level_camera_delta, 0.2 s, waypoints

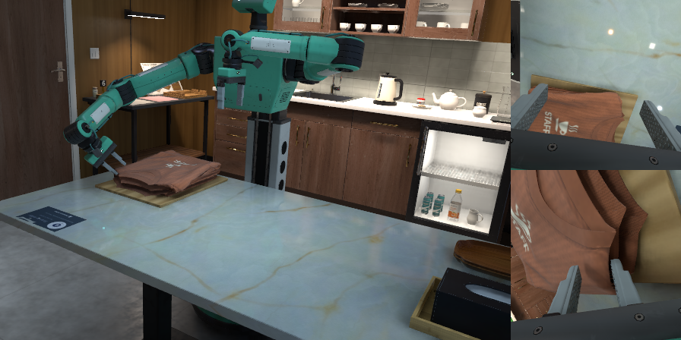R -492 503 1639, 54 71 45, -55 70 -45, 36. L -72 219 1533, 0 100 0, -49 0 -87, 110. Base. Camera 1338, 2 28 96, 100 -6 0

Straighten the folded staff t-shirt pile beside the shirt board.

R506498505500500500499 L500500500
